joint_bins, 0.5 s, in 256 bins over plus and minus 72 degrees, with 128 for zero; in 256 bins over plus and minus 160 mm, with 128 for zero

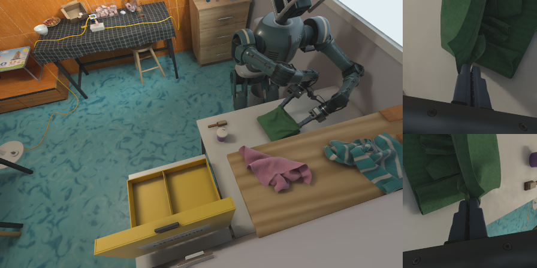R joints 100 -13 -112 101 96 -105 98, 314 -10 855, 23 -62 -75, 13 -74 66, 3. L joints 60 36 -66 99 89 -63 -120, 470 21 854, 4 -66 -75, -12 74 -66, 2. Torso joints 320. Base. Camera 883 -637 1730, -49 10 -86, 24 97 -3

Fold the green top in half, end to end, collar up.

150 153 138 150 139 143 122 0 152 111 124 120 127 102 149 0 129 128 128 128
